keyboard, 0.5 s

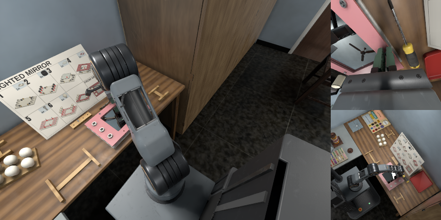R -286 620 542, 0 100 -1, -53 1 85, 7. Base. Head -55 53. Camera 1454, 0 80 61, 100 0 0

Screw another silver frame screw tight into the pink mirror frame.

> d1 e64 x7
